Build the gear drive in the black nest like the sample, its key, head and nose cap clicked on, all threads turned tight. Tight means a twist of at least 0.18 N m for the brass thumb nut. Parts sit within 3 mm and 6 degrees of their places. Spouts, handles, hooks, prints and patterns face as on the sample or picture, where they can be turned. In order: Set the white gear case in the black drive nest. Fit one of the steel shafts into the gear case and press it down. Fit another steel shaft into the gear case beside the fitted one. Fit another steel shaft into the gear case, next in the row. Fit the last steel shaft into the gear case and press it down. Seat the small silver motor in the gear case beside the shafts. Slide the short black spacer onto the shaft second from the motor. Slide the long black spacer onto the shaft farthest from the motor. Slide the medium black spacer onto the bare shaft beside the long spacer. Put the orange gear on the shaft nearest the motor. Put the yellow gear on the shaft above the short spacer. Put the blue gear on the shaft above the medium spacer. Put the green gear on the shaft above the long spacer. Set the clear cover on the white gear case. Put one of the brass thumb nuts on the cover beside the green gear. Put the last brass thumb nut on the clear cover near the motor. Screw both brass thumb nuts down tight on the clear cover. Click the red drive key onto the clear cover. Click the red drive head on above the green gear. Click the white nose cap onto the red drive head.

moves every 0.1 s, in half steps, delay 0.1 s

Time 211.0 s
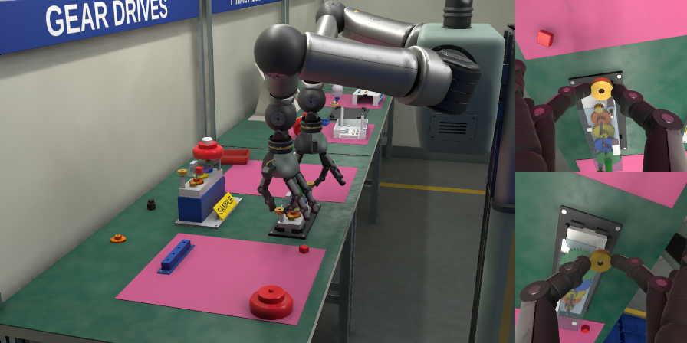C518 R538638644501600500600499509020t500480645i523592638m500517647r477587642e559529704 L514633596499600500410499544020t500520645i523417643m500482646r477417643e513531530

L509482554500474500500i500501500
L506502536500476500500
L503508518502484500500
hold
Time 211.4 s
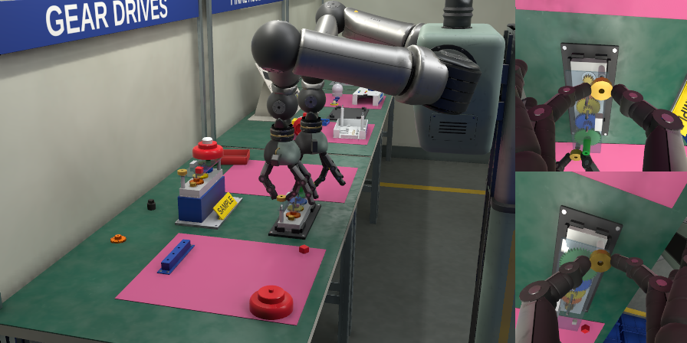C518 R538638644501600500600499509020t500480645i523592638m500517647r477587642e559529704 L515632605499600500404499528020t500520645i523418643m500482646r477418643e512531538

hold
hold
L502502500500500502500
L502508500498500504500
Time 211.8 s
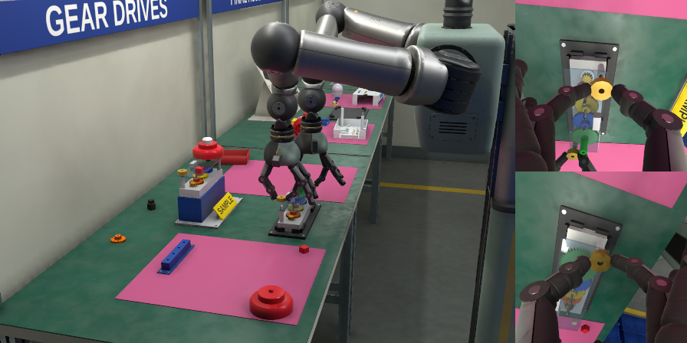C518 R538638644501600500600499509020t500479645i523592638m500517647r477587642e559529704 L515633605499600501404499527020t500520645i523418643m500482646r477418643e512532538

L504510498
L504508498
L502508500
L502506500
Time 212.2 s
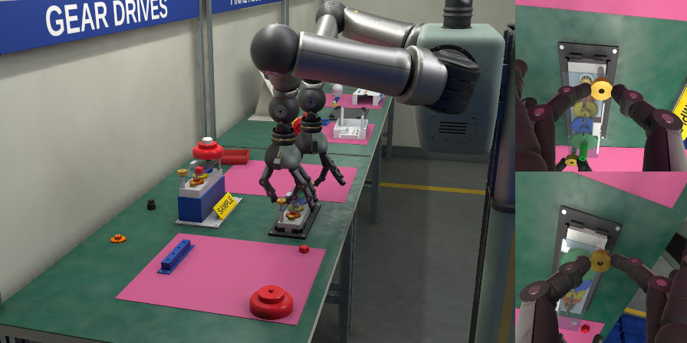C518 R538638644501600500600499509020t500479645i523592638m500517647r477587642e559529704 L515635605498600500404498527020t500520645i523418643m500482646r477418643e511533539

L502502500
hold
hold
L502504500
L502508500
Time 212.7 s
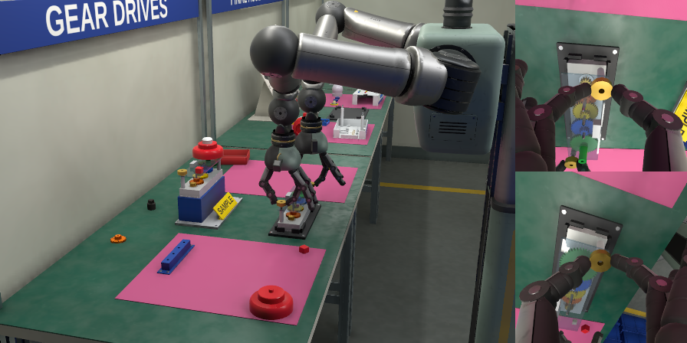C518 R538638644501600500600499509020t500479645i523592638m500517647r477587642e559529704 L515636605498600500404498527020t500520645i523418643m500482646r477418643e511534539

hold
hold
hold
R502500500500502500500t500508498i500499501m500488496r500504497 L502498500502504498500t500493498i500501501m500510497r500501500
R502500500500506500500t500509497i500498501m500487495r500503498 L502498500502506496500t500492497i500502501m500511496r500502501
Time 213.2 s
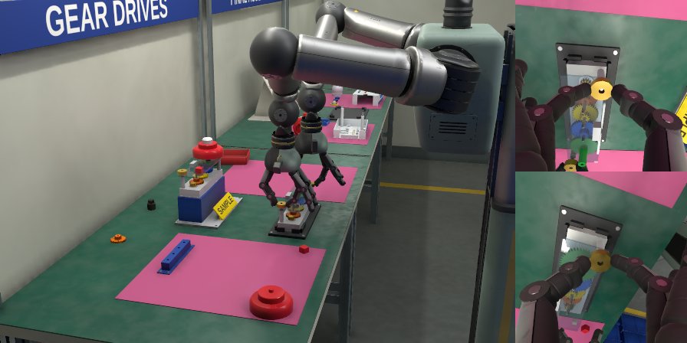C518 R538638644501600500600499509020t500480645i523592638m500517647r477586642e559530704 L515637605498600500404498528020t500520645i523418643m500482646r477418643e511534539

R502500500500508500500 L502500500500506498500i500503502m500512496r500503501
R502500500500508500500m500487495r500503498 L502498500500506500500t500492497i500503502
R502498500500506500500i500501499 L502498500500508500500i500503501r500502501
R502498500500510500500 L502498500500512500500e500494504
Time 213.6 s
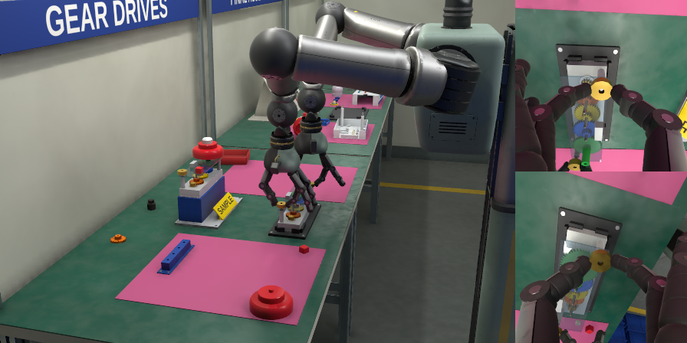C518 R538638644501600500600499504019t500480645i523585642m500517646r477586642e559530704 L515637605499600500405499533019t500520644i523420645m500483646r477421644e511534539

R502500500500528500500 L502498500500528500500r500501501
R502500500500550500500 L502498500500548500500
R502498500502576500500 L502498500500576500500
R502498500502598502500e500514504 L502498500500598500500e502482510
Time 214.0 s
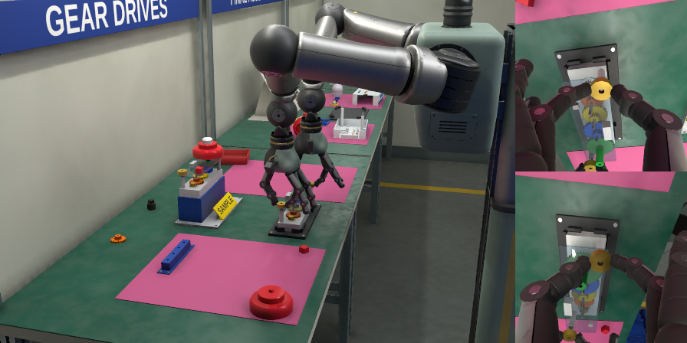C518 R538638644501600500597499475019t500480645i523584643m500517646r477586642e559532705 L515637605500600500419500558019t500520644i523422645m500483646r477422645e511532539

R502500500500608502500 L502498500500608500500
R502498500500610500500 L502498500500610500500
R500498500500610500500e500516504 L502500500502610500500e507476512
R502500500500608500500e500496498 L502498500502608500500
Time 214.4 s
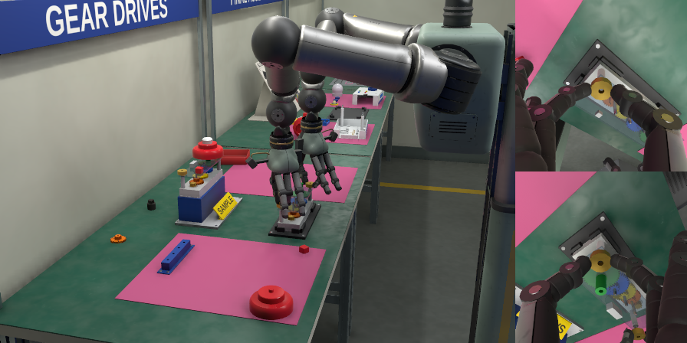C518 R538638644501600500549500413019t500480645i523584643m500517647r477586642e559536706 L515637605500600500486500599019t500519644i523422645m500482646r477422645e513527541

R502498500500610500500e500488496 L502498500500610500500
R502498500500602500500 L502498500500602500500
R502498500500564500500 L502498500500564500500
R502498500500522500500 L502498500500522500500
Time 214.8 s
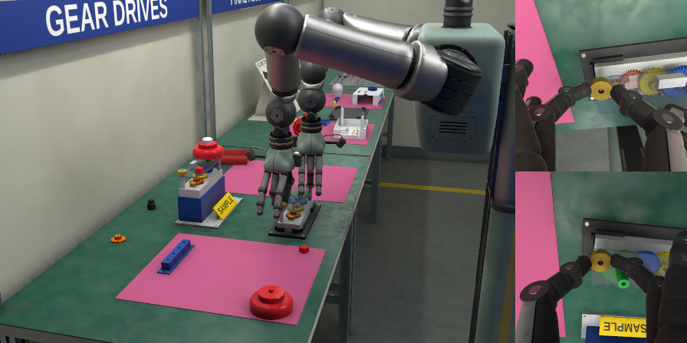C518 R538638644500600500475500403019t500480644i523584643m500517647r477586642e559535706 L515637605500600500558500581019t500519644i523422645m500482646r477422645e514523544

L502498500
hold
Rt500506498i500504498m500490496r500502499 Lt500494498m500509497
R502500500500496502500t500502499i500501499m500496499r500501500 L502498500500496500500t500498499m500503499
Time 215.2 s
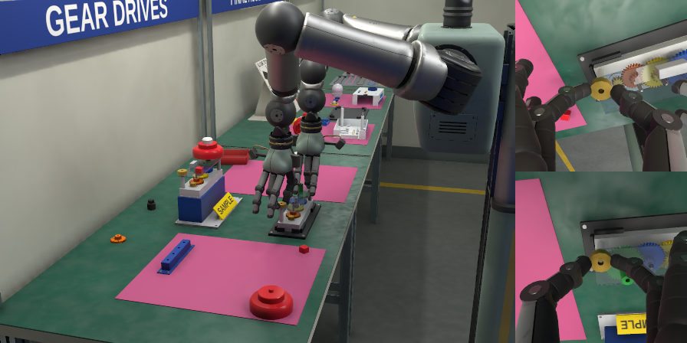C518 R538638644501600500471500404019t500480645i523584643m500517647r477587642e559535706 L515637605501600500562500579019t500519644i523422645m500482646r477422645e514522544

R502500500500490500500t500499500i500499500m500501500 L502500500500490500500t500501500m500499500
R502498500500468500500i500499501r500499500 L502500500500466500500
R502500500500442500500t500499500i500497502e500484496 L502500500500442500500t500501500
R502500500500424500500t500499500m500501500 L502500500500426500500t500501500m500499500
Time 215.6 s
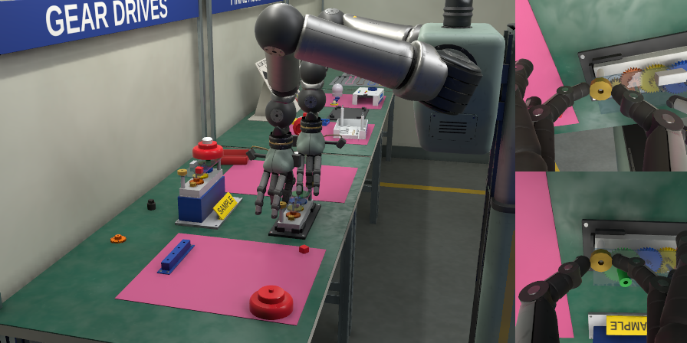C518 R538638644500600500495500400023t500479645i523584643m500519647r477583643e559534706 L515637605501600500541500591023t500521644i523422645m500480646r477422645e513524543

R502498500500416500500t500497500i500503498m500503500r500506496 L502498500500416502500t500503500i500498499m500498500r500498499
R504500500500414500500t500496500i500505497m500504500 L504498500500414502500
R504500500500412500500t500497500i500507496m500503500r500507496 L504498500500414500500t500502500i500497499r500497499
R502498500500412500500t500499500i500511493r500511493e498484490 L502500500500412500500i500487493m500499500r500487493e496518494
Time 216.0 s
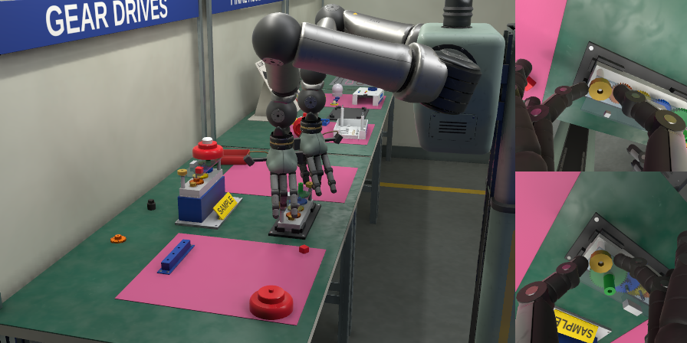C518 R538638644501600500557499418029t500475645i523587641m500523647r477585643e559531705 L515637605500600501477499597027t500523644i523421644m500478647r477420645e512529540

R500498500500412500500i500511492r500514490 L502500500500412500500i500483490m500499500r500486492
R502500500500412500500i500508494r500510493 L502498500500414500500t500501500i500484490r500488493
R504500498500412500500i500504497e500486490 L502500500500414500500i500488492r500492494e496512498
R502498500500412500500i500504496r500505496 L502500500500414500500i500493494r500495496
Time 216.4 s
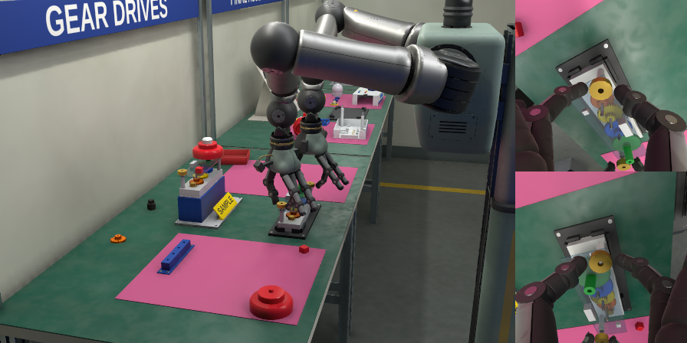C518 R538638644501600500596499471030t500475645i523597634m500523647r477597634e559528703 L515637605500600501422499563029t500524644i523403633m500477647r477406637e511532539

R502498500500418500500i500504496r500505495 L502498500500418500500i500495496r500495496
R502500500500450502500r500505495 L502498500500448500500
R502498500500484502500
R502498500500498500500 Lr500496497
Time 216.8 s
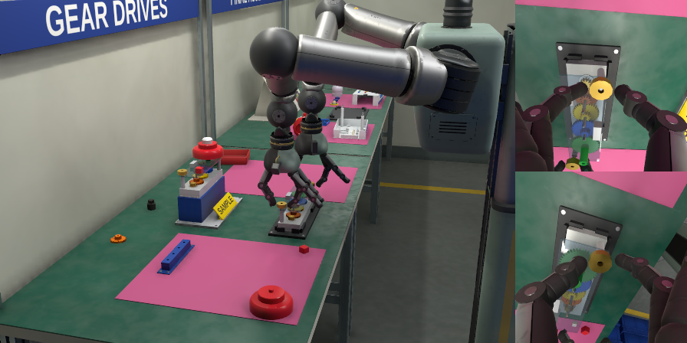C518 R538638644500600501600500510030t500475645i523596635m500523647r477598633e559526702 L515637605500600501404499528029t500524644i523397629m500477647r477403634e511534539

Lr500496497
Rt500501500i500506494m500497499 Lt500499501m500502500r500495496
R502498500500502500500t500505500m500494499 L502498500500502500500t500496501m500505500
R502498500500506500500m500494500 L502498500500506500500
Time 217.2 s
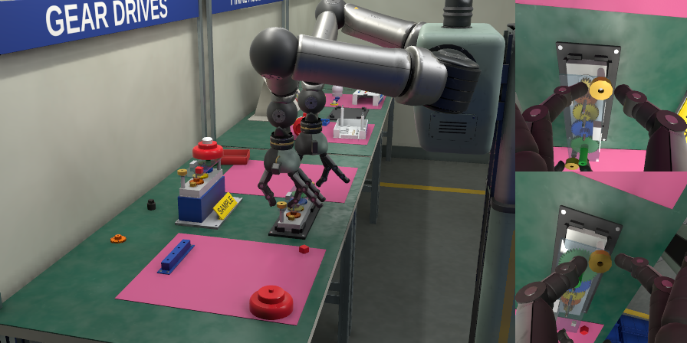C518 R538638644501600501600499510027t500476645i523597634m500521646r477598633e559526702 L515637605500600501404499529027t500524645i523397629m500479647r477398630e511534539

R502498500500508500500 L502500500500508500500t500495500m500505500
R502500500500508500500t500501500m500499500 L502500500500506500500t500494500m500500499
R502500500500506500500t500504499i500504496m500495498r500503497 L502498498500506500500t500497499m500504499
R502500500500510500500t500507498i500501499m500490496r500501499 L502498498500510500500t500495498i500502502m500509497r500503502
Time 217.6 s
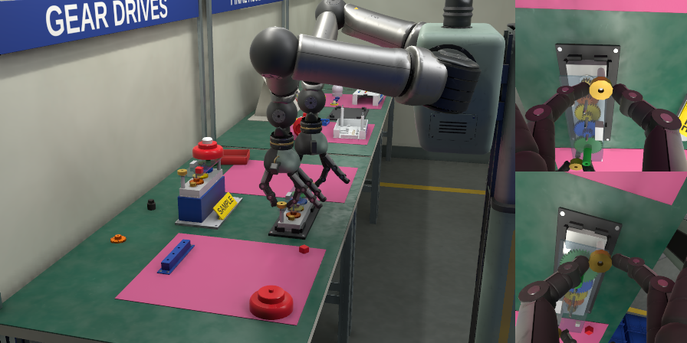C518 R538638644501600500600499504023t500478645i523598633m500519647r477598633e559527702 L515637605500600501406500534023t500520646i523397629m500480647r477397629e511534539

R502498500500528500500t500509497i500497502m500487495r500497502e500500500 L502500498500528500500t500493497i500506505m500514496r500506505
R502498500500550502500i500495504r500495504 L502498500500550502500t500492497i500508506r500506505
R502498500500576502500t500509497i500496503m500487496r500495503 L502498500500576502500i500507506r500506505
R502498500500598500500i500498502r500497502 L502498500500598500500t500492497i500506505r500506505e505478512
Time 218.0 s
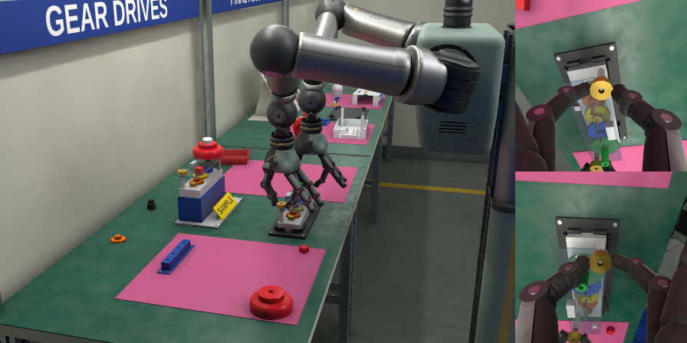C518 R538638644500600500595500468020t500479645i523591638m500517646r477591638e559528703 L515637605500600501424499565020t500520645i523405635m500482646r477404634e511532539

R502498500500608500500i500498501 L502498498500608500500i500507505m500513495r500507505
R502498500500610500500e500516508 L500498498500610500500t500491497r500507504
R502498498500610500500i500498501r500502499 L500498500500610500500i500503502r500506504
R500498500500608500500i500496502r500502499 L500498500500610502500i500499499r500507504
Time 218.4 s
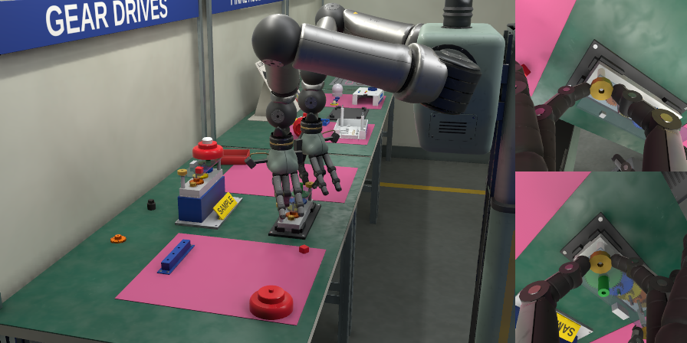C518 R538638644501600500540500408020t500480645i523589640m500517646r477587641e559532705 L515637605500600500497500600020t500520645i523414642m500482646r477412640e513527542

R500498500500608500500i500495503e500516506 L502498500502608500500r500507504
R502498500500602500500 L502498500502600500500
R502498500500562500500i500495502m500487495 L502498500500562500500e504484510
R502498500500522500500 L502498502500522500500r500503501
